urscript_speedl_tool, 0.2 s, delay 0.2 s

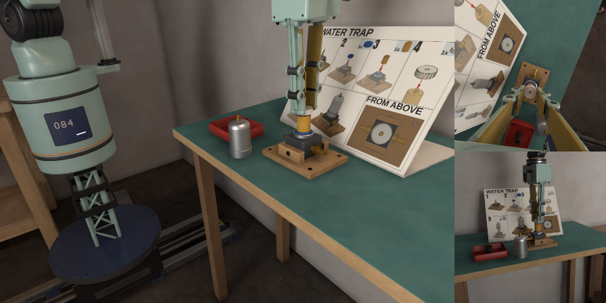R 151 190 620, 0 100 0, -73 0 -69, 32. Camera 330, -4 43 90, 100 9 0

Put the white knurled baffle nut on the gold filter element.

speedl(in_tool([0.000, -0.001, 0.000, 0.00, 0.00, 1.47]), a=5)
rq_move(222)
